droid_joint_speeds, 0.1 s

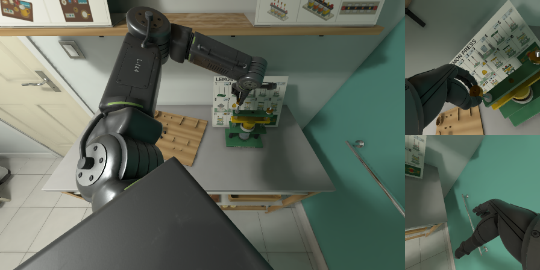R joints 133 57 -118 115 -97 67 -122, 521 -231 405, 0 0 -100, 100 0 0, 81, tips 13 -10 103, 18 89 104, 3 90 105, -11 90 102, -24 88 86. L joints 119 50 -128 106 66 -77 104, 556 307 280, -1 1 -100, -70 -71 0, 23, tips 13 -22 104, 20 -58 105, 6 -58 105, -9 -35 47, -18 -35 43. Torso joints 819. Base. Head 48 52. Camera 106 54 662, 41 46 -79, 74 -67 0

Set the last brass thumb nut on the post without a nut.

[-0.01, 0.00, -0.01, -0.01, -0.01, -0.02, -0.01, 0.00, 0.000, 0.000, 0.000, 0.000, 0.000, 0.000, 0.000, 0.000, 0.000, 0.000, 0.000, 0.000, 0.000, 0.000, 0.000, -0.05, 0.00, 0.04, -0.02, -0.02, -0.02, 0.00, 0.90, 0.000, 0.000, 0.000, 0.000, 0.000, 0.000, 0.000, 0.000, 0.000, 0.000, 0.000, 0.000, 0.000, 0.000, 0.000, 0.005, 0.000, 0.000, 0.00, 0.00, 0.00]
